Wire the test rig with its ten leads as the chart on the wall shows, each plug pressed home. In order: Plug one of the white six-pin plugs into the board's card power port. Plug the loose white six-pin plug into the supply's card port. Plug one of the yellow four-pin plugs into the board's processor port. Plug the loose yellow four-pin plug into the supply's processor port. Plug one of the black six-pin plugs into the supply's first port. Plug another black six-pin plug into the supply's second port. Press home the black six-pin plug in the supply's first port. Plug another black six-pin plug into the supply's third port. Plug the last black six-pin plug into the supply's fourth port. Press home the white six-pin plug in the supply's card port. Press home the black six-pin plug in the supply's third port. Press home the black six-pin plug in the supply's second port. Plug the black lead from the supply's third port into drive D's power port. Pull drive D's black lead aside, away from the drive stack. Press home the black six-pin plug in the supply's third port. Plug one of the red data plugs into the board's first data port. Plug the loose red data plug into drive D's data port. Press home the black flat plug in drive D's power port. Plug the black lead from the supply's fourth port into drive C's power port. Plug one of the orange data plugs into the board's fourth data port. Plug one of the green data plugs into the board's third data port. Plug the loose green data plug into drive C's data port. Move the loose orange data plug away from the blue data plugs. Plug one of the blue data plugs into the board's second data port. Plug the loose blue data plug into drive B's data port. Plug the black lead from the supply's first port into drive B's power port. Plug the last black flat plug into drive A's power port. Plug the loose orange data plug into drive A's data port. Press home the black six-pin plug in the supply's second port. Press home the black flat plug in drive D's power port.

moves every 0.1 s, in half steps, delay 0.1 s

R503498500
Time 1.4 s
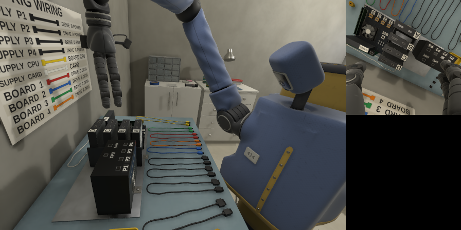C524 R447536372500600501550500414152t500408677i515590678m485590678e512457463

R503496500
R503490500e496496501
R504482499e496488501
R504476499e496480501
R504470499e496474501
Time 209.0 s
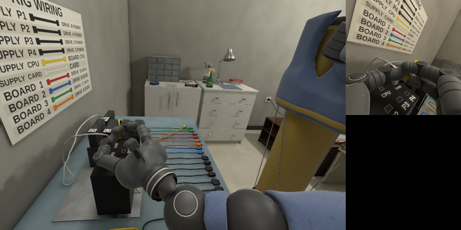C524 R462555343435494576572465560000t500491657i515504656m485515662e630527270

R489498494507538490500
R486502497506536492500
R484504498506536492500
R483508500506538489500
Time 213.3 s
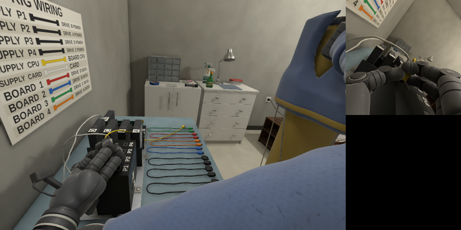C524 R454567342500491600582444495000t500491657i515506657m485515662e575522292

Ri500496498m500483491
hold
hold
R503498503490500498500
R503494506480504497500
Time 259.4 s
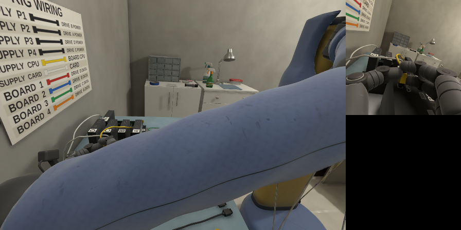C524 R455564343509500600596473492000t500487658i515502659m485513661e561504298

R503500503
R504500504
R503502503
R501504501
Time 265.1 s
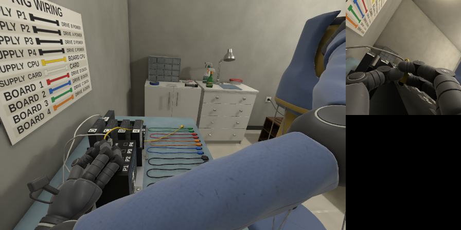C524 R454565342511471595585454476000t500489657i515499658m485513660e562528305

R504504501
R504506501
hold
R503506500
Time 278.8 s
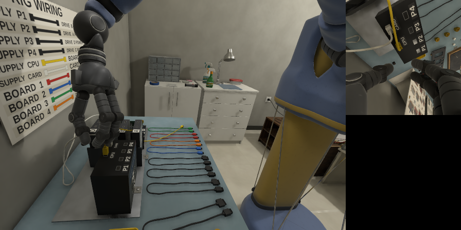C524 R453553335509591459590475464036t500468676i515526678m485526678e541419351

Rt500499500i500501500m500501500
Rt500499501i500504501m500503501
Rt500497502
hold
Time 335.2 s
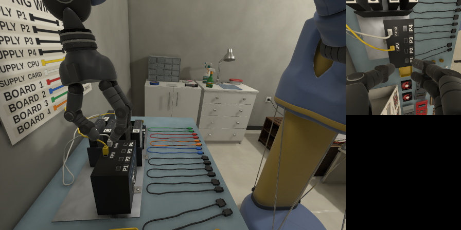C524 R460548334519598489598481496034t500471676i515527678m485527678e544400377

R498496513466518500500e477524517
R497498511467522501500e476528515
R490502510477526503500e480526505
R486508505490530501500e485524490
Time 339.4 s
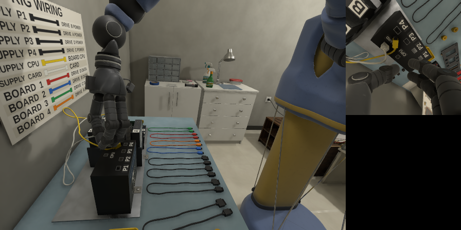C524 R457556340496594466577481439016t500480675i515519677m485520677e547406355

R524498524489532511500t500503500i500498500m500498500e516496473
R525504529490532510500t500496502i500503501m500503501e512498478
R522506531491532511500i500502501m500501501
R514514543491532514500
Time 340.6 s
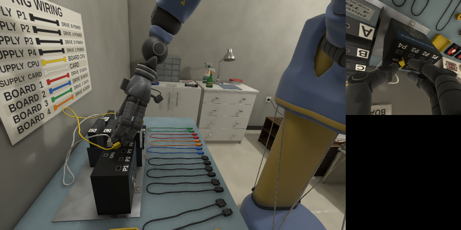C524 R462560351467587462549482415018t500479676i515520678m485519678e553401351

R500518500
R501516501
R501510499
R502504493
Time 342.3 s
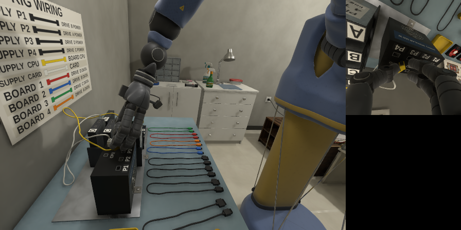C524 R462564349467587463549482415016t500481677i515520678m485519678e552403350

hold
Rt500499499
Rt500498500
Rt500498500
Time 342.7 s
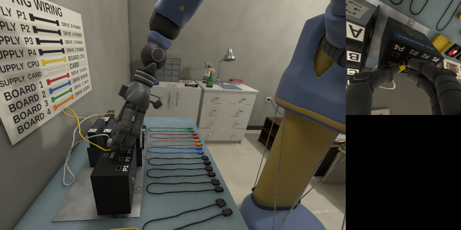C524 R462564349467587463549482415017t500480676i515520678m485519678e552403350

hold
hold
R500496494500512500500t500498500
R500496486500524500500
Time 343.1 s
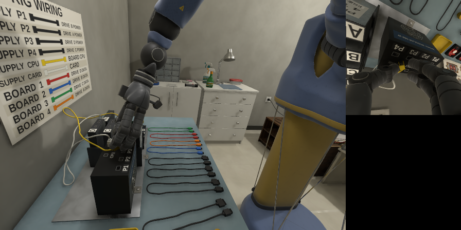C524 R462564349467587462549482415017t500480676i515520678m485519678e552403350

R500494483501528501500t500497501
R500494480501526501500t500498501
R500496483500526500500
R499498484500524500500e509502483
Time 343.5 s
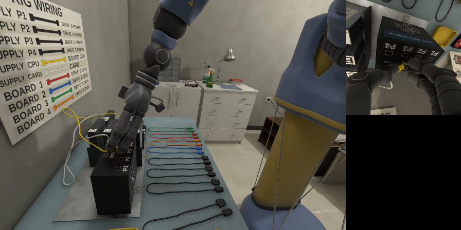C524 R461564345461587469532482407019t500478676i515520678m485519678e557401345

R499496484499524501500t500501500
R500494486501522501500
R503496492501514501500
Rt500501500
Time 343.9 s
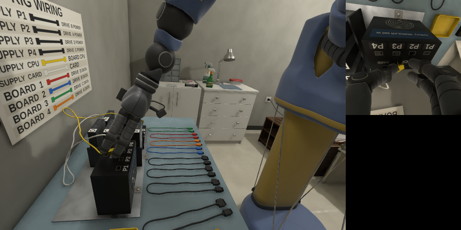C524 R460564342456587477516482403019t500478677i515520678m485519678e561399341

R503498503500500500500
hold
hold
R501496501
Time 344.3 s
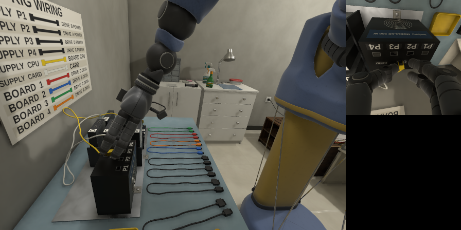C524 R461564341455587478514482403018t500479677i515520678m485519678e561399340

hold
R501496504
R501496507
R497496506500506500500
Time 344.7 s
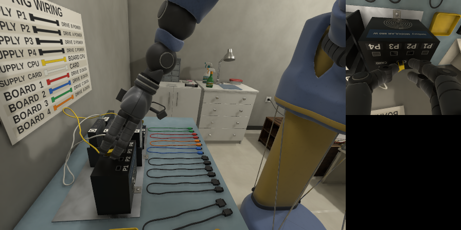C524 R461564341455587478514482403018t500479677i515520678m485519678e561399340

R493496501500514500500
R492496497500518500500
R493496496500518500500
R496496496499512501500
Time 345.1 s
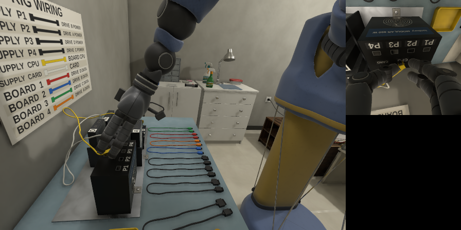C524 R459564341454587482505482402018t500479677i515520678m485519678e562399338

R499496501
hold
hold
hold
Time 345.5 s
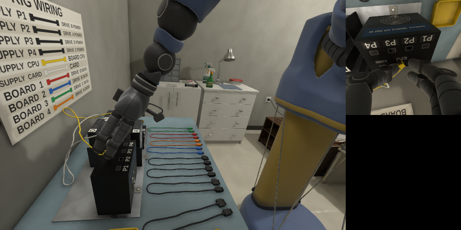C524 R458564341452586484500482402018t500479677i515520678m485519678e563400337

hold
hold
hold
R503498500
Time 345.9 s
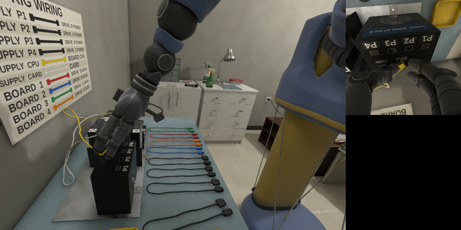C524 R458564341452586484500482402018t500479677i515520678m485519678e563400337

hold
R503498500
hold
hold
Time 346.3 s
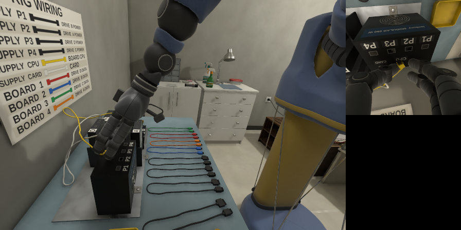C524 R458564341452586484500482402018t500479677i515520678m485519678e563400337

hold
Rt500505500i500495500m500495500
hold
Rt500505500i500495500m500495500
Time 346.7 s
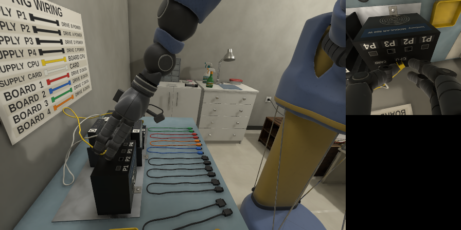C524 R458564340452586484500482402016t500480677i515519678m485518678e563400337

Rt500505500i500495500m500495500
Rt500501500i500495500m500495500
Rt500499500i500499500m500495500
Rm500495500
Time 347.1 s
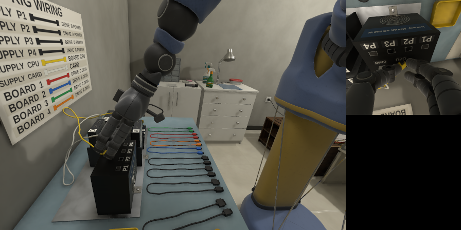C524 R458564341452586484500482402006t500485677i515514679m485512678e563400337

Rt500508497i500495498m500497498
Rt500514494i500490496m500494496
Rt500517492i500486494m500492495
Rt500514494
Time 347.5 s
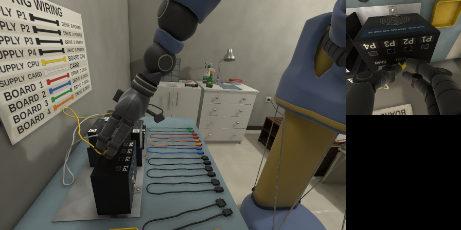C524 R458564341452586484500482402001t500487676i515514679m485506676e563400337

Rt500509497i500490496m500497499
Rt500506498i500492497
Rt500502500i500495499m500500501
Rt500503499i500494498m500499500
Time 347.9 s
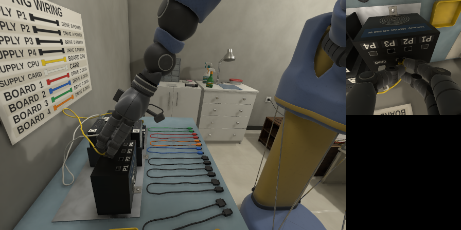C524 R458564340452586484500482402000t500493674i515510677m485505675e563400337

R504498496500504500500
R510500487500508500500t500501500i500496498m500500501
R514500478500510500500t500500501i500497499m500501501
R516500473500510500500
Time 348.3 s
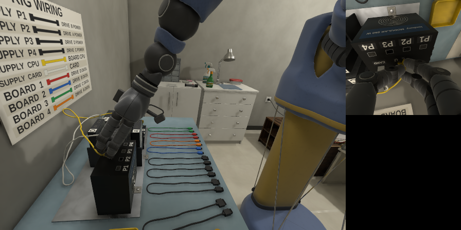C524 R459564339452586485498482402000t500493674i515510678m485506676e564400336

R517500472500510500500t500501500i500497499m500499500
R516502470499512499500t500502499i500497499m500498499
R516502468499514499500t500503498i500496498
R515502466500516500500t500504498m500498499
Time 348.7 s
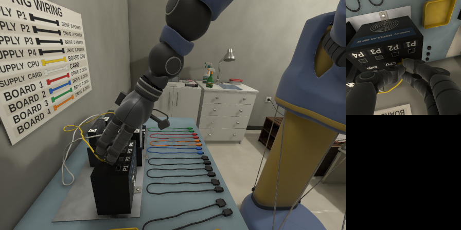C524 R462564334451586489490482402000t500492675i515508677m485506677e568399331

R516502465500516500500i500495498m500497499
R516500465500514500500t500505498e507510482
R514500475499512499500t500506498i500494498m500496499e502510487
Rm500496498e496512493
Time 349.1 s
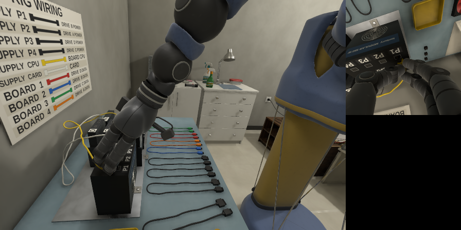C524 R464564327450586495479482404000t500492674i515508677m485505676e572399326

Rt500507497i500493497
Rt500508497m500495498
Rt500509496i500492497m500495498
hold
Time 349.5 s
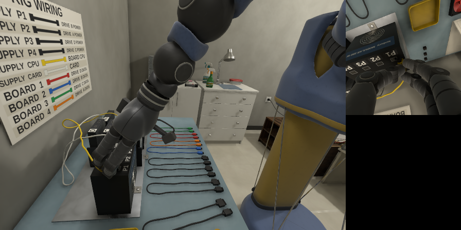C524 R465564325450587496476482405000t500493675i515508677m485504676e573399325

R503500500t500503498i500496498m500500499
R503498503t500494501i500505500m500509501
R503496503t500487502i500511501m500514502
R503494503t500486502i500512501m500513502
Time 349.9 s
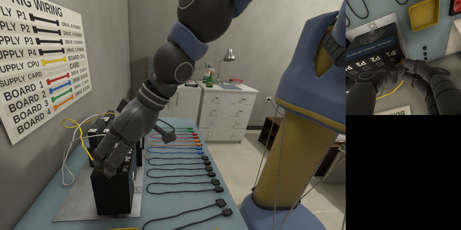C524 R465564325450587496476482405000t500491674i515510677m485509676e573399325

R503486503t500487502i500508501
R503478503t500495501
R506462503t500500501
R508452503t500502500
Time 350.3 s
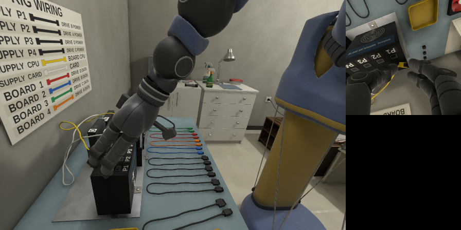C524 R465561326450587496476482405020t500477677i515519678m485519678e575397326

R507464502
hold
hold
hold
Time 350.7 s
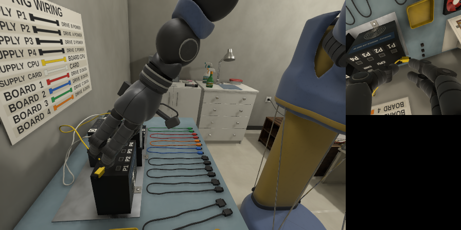C524 R466555326450587496476482405018t500479677i515520678m485519678e578393327

hold
hold
R503492503
R503494503
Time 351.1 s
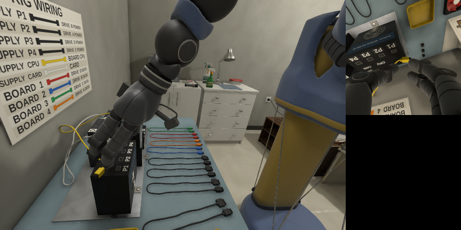C524 R466556326450587496476482405018t500479677i515520678m485519678e578394327

hold
hold
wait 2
Rt500497501i500503501m500504501
Rt500480506i500520505m500521505
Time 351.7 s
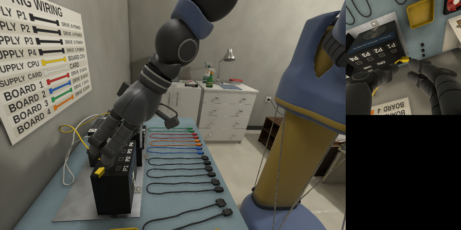C524 R466555326450587496476482405018t500479677i515520678m485519678e578393327

Rt500459507i500545506m500546506
Rt500442501i500555501m500554501
Rt500452495i500549495m500549495
Ri500530493m500529493
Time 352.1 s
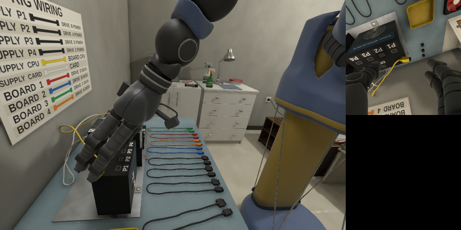C524 R466555326450587496476482405119t500428683i515569684m485569684e578393327

Rt500485495
Rt500493497i500505498m500505498
hold
R501496501501492499500t500509500i500492500m500491500
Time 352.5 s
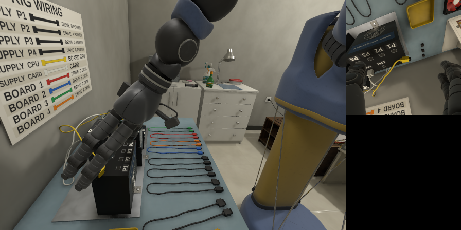C524 R466555326450587496476482405152t500407677i515590678m485590678e578393327

R500494503502478493500t500513500i500488500m500488500e471504525
R497494506502468490500t500511500i500489500m500489500
R494496506500466489500t500508499i500489499m500489499
R494496503503466489500t500507500i500489500m500489500
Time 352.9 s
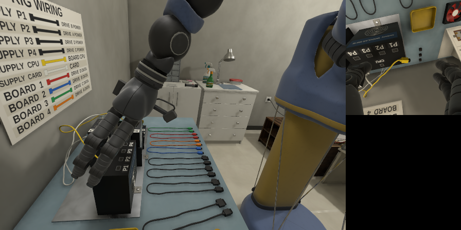C524 R465555326456589489492484402135t500420677i515577678m485577678e575393331

R496496504503464489500t500506500i500489500m500489500
R497494503503464489500t500506500i500488500m500488500
R496494504504466490500t500507500i500488500m500488500
R496496504504466490500t500508500i500488500m500488500
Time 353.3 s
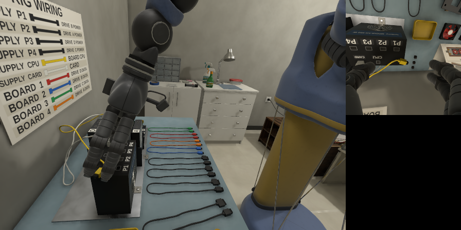C524 R464555326468593482517487402111t500429677i515562678m485562678e570393336

R496498504506466489500t500509500i500488500m500488500
R496498504507466490500t500509500i500488498m500488498e464526512
R496498504509466492500t500509499i500488492m500488492
R497498503507466493500t500509499i500488486m500488486
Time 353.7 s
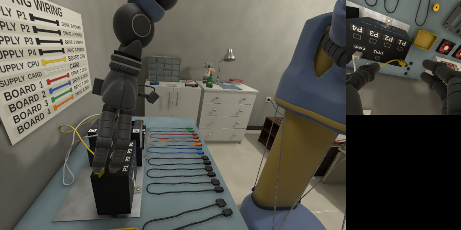C524 R463555326480596480540490409085t500440677i515547677m485547677e565396338

R497500500507466493500t500510500i500488485m500488485
R496502501509466492500t500511496i500489490m500489490
R496502501509466492500t500512490i500489495m500490495
R496502501509466494500t500512486i500491499m500494499
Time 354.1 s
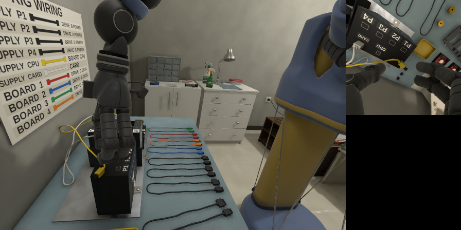C524 R462556326490598483562493422056t500453674i515531661m485531661e561401337

R497502503510466496500t500512487i500495500m500495500
R497502503511466494500t500510492i500496500m500496500
R497502503510466496500t500507496i500498500
R496504501511466497500t500506499m500498500
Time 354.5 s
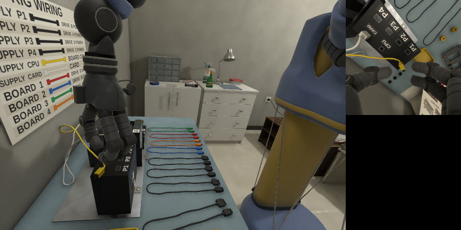C524 R461557326498599489580495440034t500468659i515524660m485525660e559407334

R497504500511466497500t500505500
R499504501511466497500
R499504501511466500500t500504499i500498499m500498499
R499504501511466500500t500502500i500499500m500499500
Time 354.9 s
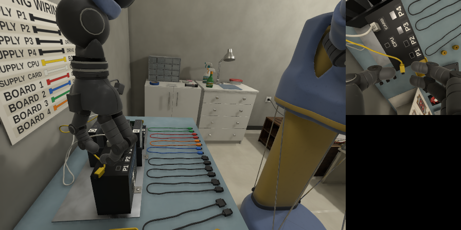C524 R460559326502600498593498462027t500474659i515523660m485523660e559414327

R499504499511464500500t500502499i500498499m500498499
R500504500508472500500t500500501i500501500m500501500
R500502503504488501500
R501498504m500501501
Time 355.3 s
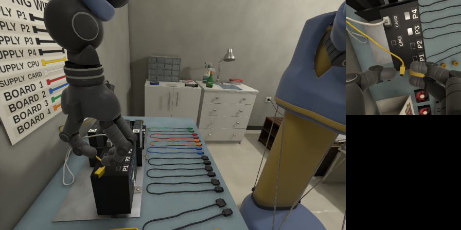C524 R460561326501600505599500484024t500475659i515522660m485522659e561420319

hold
hold
R504520501t500501500i500499501m500499500
R506540500500502500500
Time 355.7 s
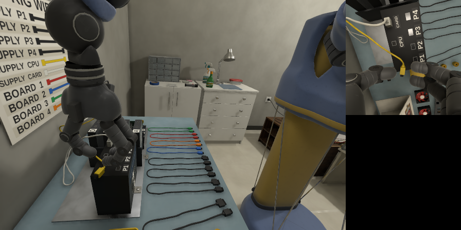C524 R460561326501600505599500484025t500475659i515523660m485523660e561420319

R504538501i500499500
R501524501
R504514501
R504508501
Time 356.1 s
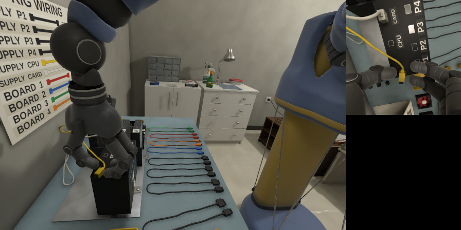C524 R460570326501600506598500483024t500476659i515522660m485522660e559425317

R503502503
hold
hold
Rt500505500i500495500m500495500
hold
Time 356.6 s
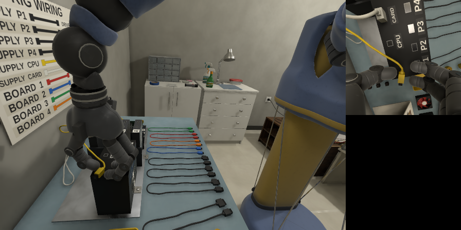C524 R460570326501600505598500483023t500476659i515522660m485522660e559426317

Ri500495500m500495500
Rt500503500i500495500m500495500
Rt500503500i500495500m500496500
Rt500503500i500495500m500496500
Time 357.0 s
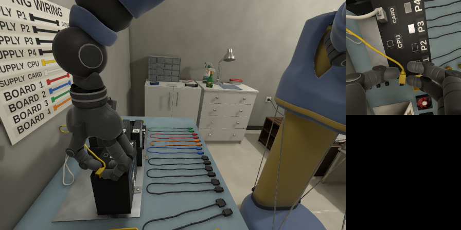C524 R460570326501600505598500483011t500482659i515515660m485516660e559426317

Rt500504500i500495500m500496500
Rt500499500i500495500m500500501
Ri500495500m500501500
Rt500504497i500497498m500496498
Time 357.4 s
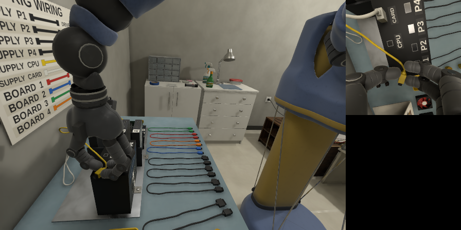C524 R460570326501600505598500483006t500483659i515510660m485513660e559426317

Rt500510495i500494496m500492497
Rt500514493i500492494m500489495
hold
Rt500513493i500492496m500488495
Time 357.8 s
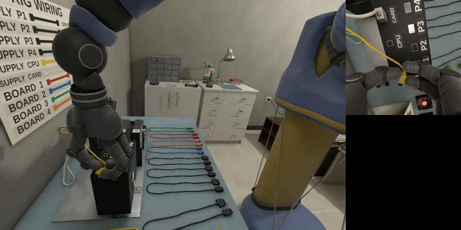C524 R460570326501600505598500483002t500486658i515507659m485513660e559426317

hold
Ri500492496
Rm500487494
hold
R501492501
R503486503
